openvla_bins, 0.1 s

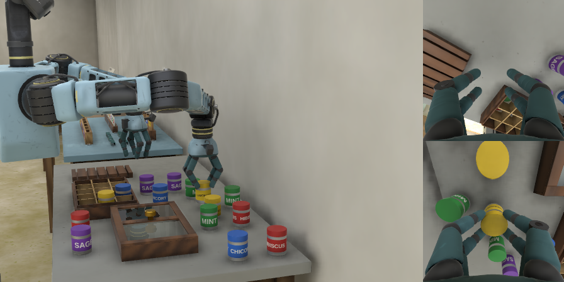R -23 120 1602, 2 98 19, -96 7 -26, 27, tips 18 -20 131, 19 23 131, -19 24 131, -19 -21 131. L -259 41 1880, 2 98 19, 72 12 -68, 42, tips 19 30 131, 19 -29 131, -19 -29 131, -19 29 131. Base. Camera 502, -1 -98 -19

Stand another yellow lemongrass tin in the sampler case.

118 115 130 128 128 128 22 128 129 127 128 126 127 128 126 127 128 130 127 128 128 128 128 128 128 97 128 128 128 128 128 128 128 128 128 128 128 128 128 128 128
